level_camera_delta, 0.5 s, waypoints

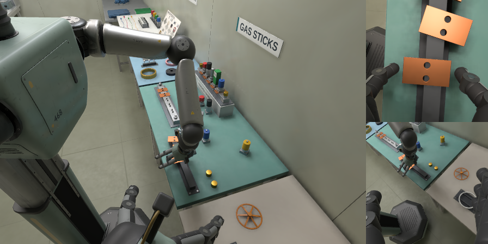R -22 337 152, 28 58 77, 90 13 -42, 126, tips 0 -75 145, 23 74 147, 0 74 147, -23 74 147. L -18 762 604, -16 91 39, 95 4 31, 78, tips 0 49 145, 23 -102 129, 0 -47 147, -23 -96 135. Base. Camera 798, 0 67 75, 100 0 0

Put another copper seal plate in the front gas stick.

R500500500 L500504499500500500496t500497500i500500500m500503500r500493494 B500500500
